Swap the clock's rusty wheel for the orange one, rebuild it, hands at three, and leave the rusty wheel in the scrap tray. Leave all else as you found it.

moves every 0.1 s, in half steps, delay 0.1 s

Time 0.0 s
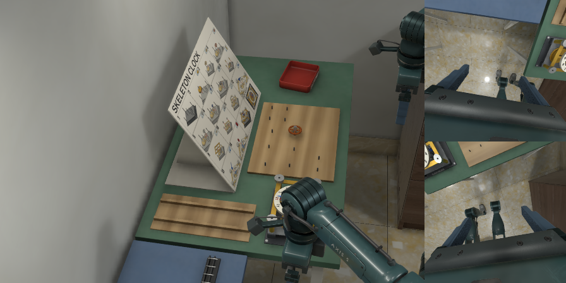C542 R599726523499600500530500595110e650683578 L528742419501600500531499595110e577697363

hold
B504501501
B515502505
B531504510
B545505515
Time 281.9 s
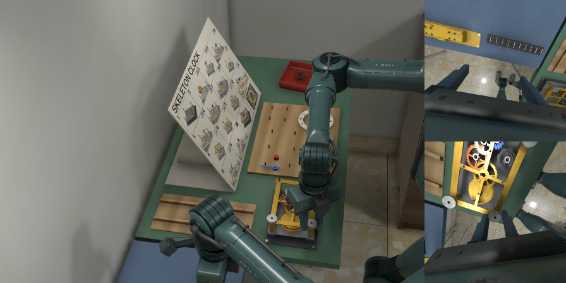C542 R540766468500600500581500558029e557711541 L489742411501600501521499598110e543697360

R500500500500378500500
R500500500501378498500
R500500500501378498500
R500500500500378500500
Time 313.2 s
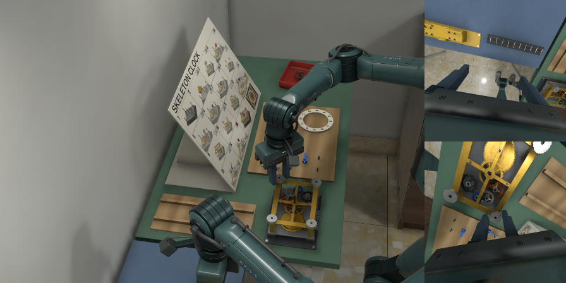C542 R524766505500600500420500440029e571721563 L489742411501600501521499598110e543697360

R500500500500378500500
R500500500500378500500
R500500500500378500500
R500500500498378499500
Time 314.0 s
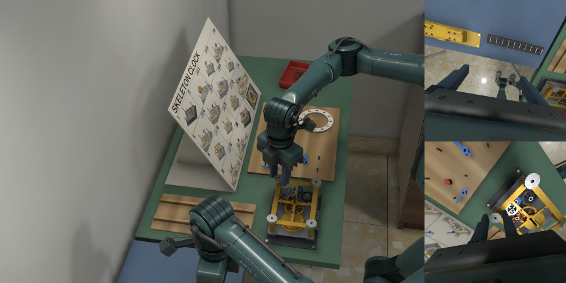C542 R524766505500600500583500444029e571716564 L489742411501600501521499598110e543697360

R500500500498378499500
R500498500498378499500
R500500500500378500500
R500500500500378500500
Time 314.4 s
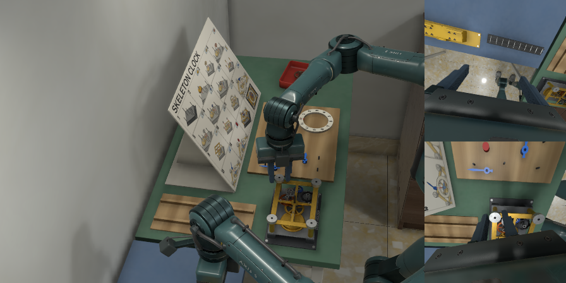C542 R524766505500600500595500530029e571714565 L489742411501600501521499598110e543697360

R500500500500378500500
R499500502500380500500
R500500500501378498500
R500500500501376498500
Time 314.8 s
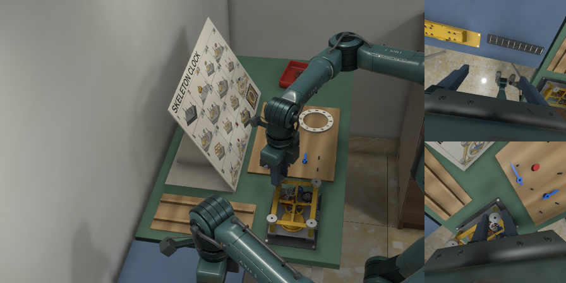C542 R524766505499600500547500588029e571713565 L489742411501600501521499598110e543697360

R500500500498376499500
R500500500498378499500
R500500500500388500500
R500500500500428500500
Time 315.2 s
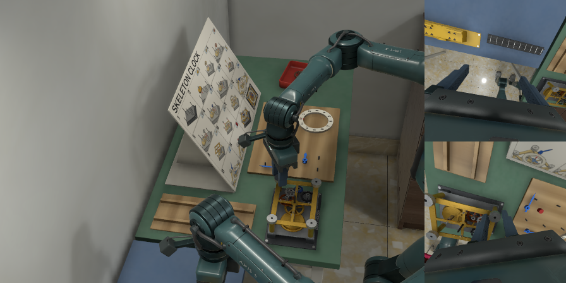C542 R524766505500600500460500592029e570711565 L489742411501600501521499598110e543697360

R500500500500472500500
hold
hold
R500500500500510500471
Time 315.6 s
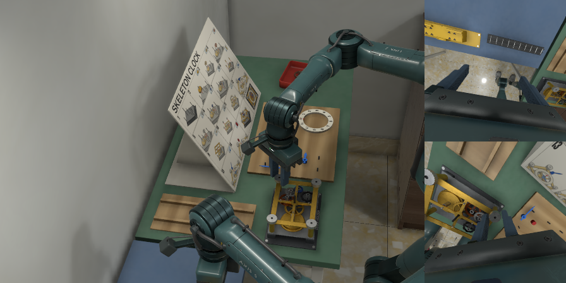C542 R524766505500600500441500581029e570711565 L489742411501600501521499598110e543697360

R500500500500528500500
R500500500500566500500
R500500500500600500500
R500500500500618500500
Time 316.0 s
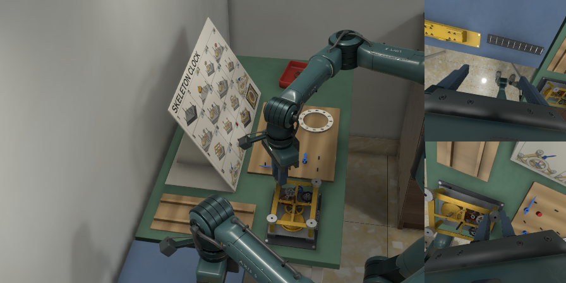C542 R524766505500600500482500598022e570712565 L489742411501600501521499598110e543697360

R500500500502622501500
R500500500502622501500
R499500502500622500500
R499500502500622500500
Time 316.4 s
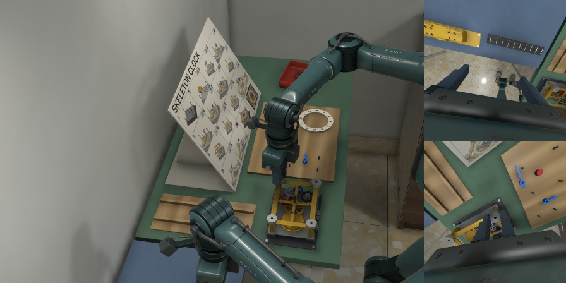C542 R524766505500600500557500582022e570713565 L489742411501600501521499598110e543697360

R501500503502622501500e500500500
R501500503502622501500
R501500503500622500500
R501500503500622500500
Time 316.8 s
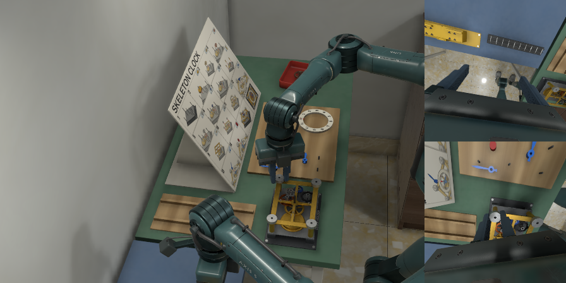C542 R524766505500600500600500508022e570714564 L489742411501600501521499598110e543697360

R501500503502624501500
R502500501503622499500
R502500501501622498500
R502500501500622500500
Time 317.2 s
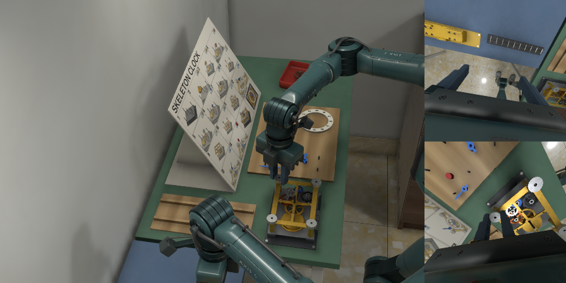C542 R524766505500600500568500426022e571716564 L489742411501600501521499598110e543697360

R502500501502622501500
R502500501502622501500
R502500501501622498500
R502500501501622498500
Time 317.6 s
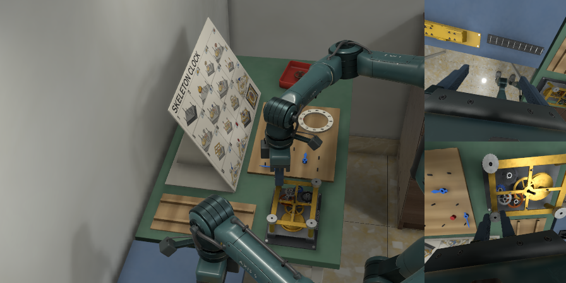C542 R524766505500600500484500401022e571718564 L489742411501600501521499598110e543697360

R502500501502622501500
R502500501502624501500
R502500501500618500500
R503500499500590500500
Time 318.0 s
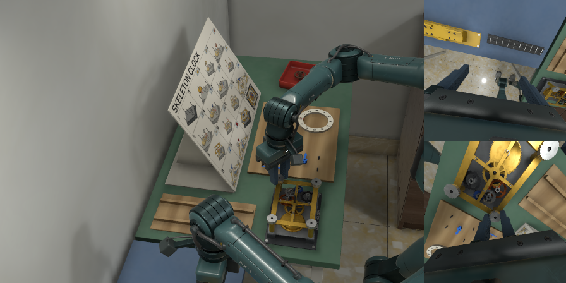C542 R524766505500600500413500450022e571721563 L489742411501600501521499598110e543697360

R502500501500558500500
R500500500500542500500
R500500500500540500500
R500500500500542500500
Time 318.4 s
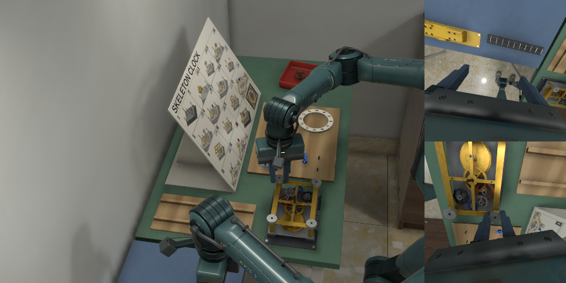C542 R524766505500600500400500492022e571723563 L489742411501600501521499598110e543697360

R500500500500538500500
R500500500500524500500
hold
hold
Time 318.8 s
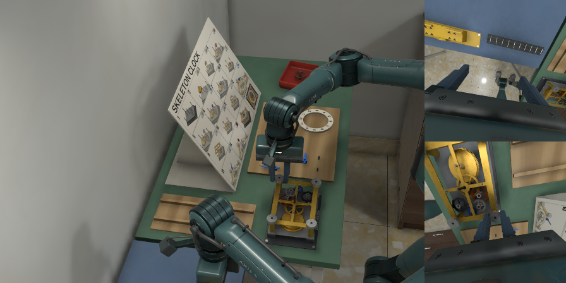C542 R524766505500600500401500514022e572724563 L489742411501600501521499598110e543697360

R500500500500502500510
R500500500500502500507
hold
hold
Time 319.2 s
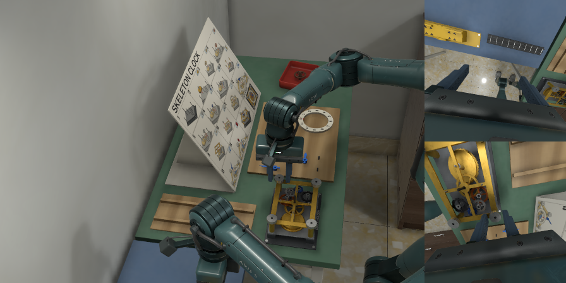C542 R524766505500600500401500515032e572724563 L489742411501600501521499598110e543697360

R502496501
R502476504
R505456510500494500540
R515462533500466500540e514462530
R527480559500434500540e535454553
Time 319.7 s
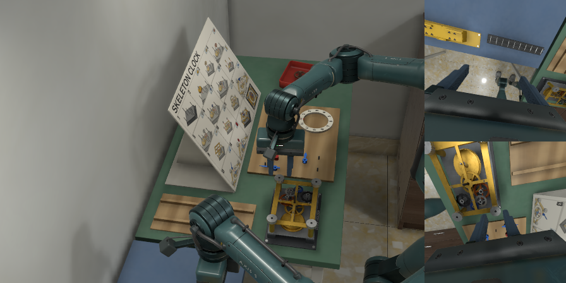C542 R525760507500600500401500510038e572722563 L489742411501600501521499598110e543697360

R537498580501408498540e559470568
R544510589499392497540e572488566
R546516592498386499540
R546516597498384499540
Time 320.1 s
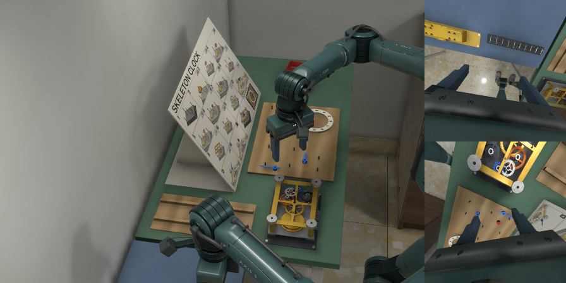C542 R534760527500600500423500436078e587715580 L489742411501600501521499598110e543697360

R546516597500386500500
R545516594500388500500
R545518594500388500500
R545516594501388498500
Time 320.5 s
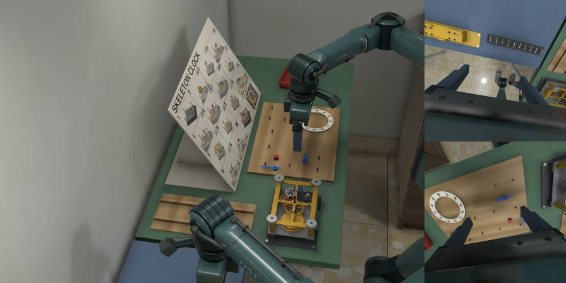C542 R543764547500600500496500400109e606713590 L489742411501600501521499598110e543697360

R543516590501392498500
R542514588500394500500
R539520581498392499500
R534530573498390499500
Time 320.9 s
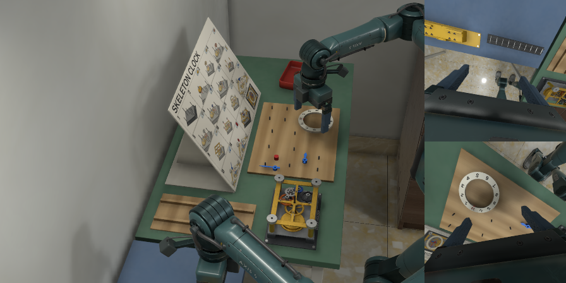C542 R552768566500600500568500426109e622710593 L489742411501600501521499598110e543697360

R526538556500400500500
R513538532500418500500
R505530510500444500500
R502516501500474500500
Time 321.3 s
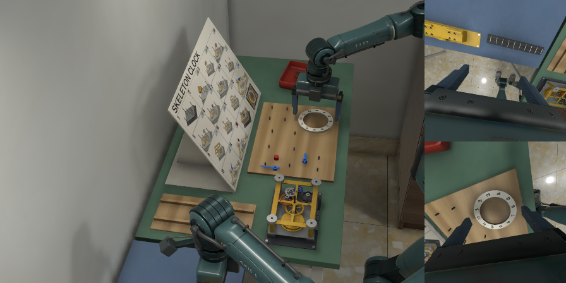C542 R555775574500600500598500478109e628710594 L489742411501600501521499598110e543697360

hold
hold
R500508500
R498514499
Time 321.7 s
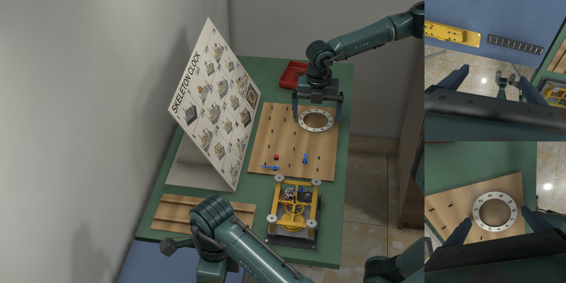C542 R555776574500600500598500481109e628710594 L489742411501600501521499598110e543697360

R498514499
R500510500
R500506500
hold
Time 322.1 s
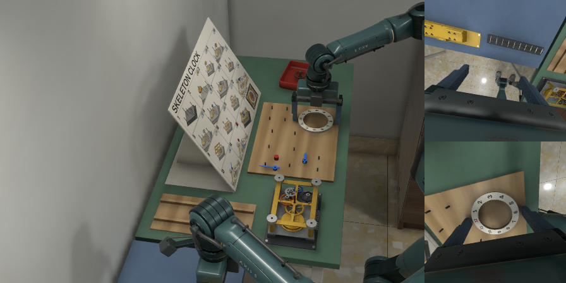C542 R555779574500600500598500480109e627711594 L489742411501600501521499598110e543697360

hold
R500500500500500500460
R500500500500500500460
R500500500500500500460
R500500500500500500460
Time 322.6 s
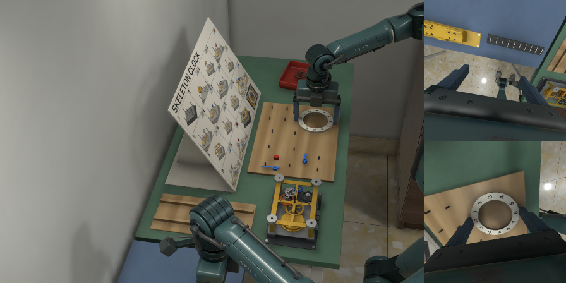C542 R555779574500600500598500480099e627711594 L489742411501600501521499598110e543697360

R500500500500500500490
R500500500500500500490
R500500500500500500490
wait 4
R500478500
R499456494
R492444471
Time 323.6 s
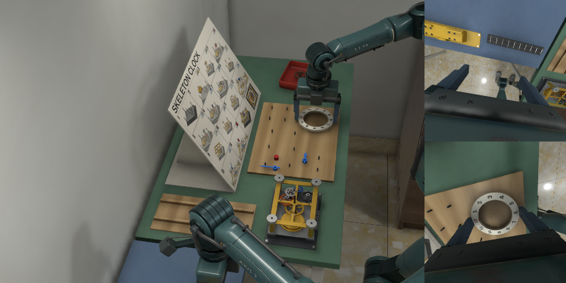C542 R555776574500600500598500480098e627711594 L489742411501600501521499598110e543697360

R485448446
R478460422
R475474409e439508492
R471480399e427510488
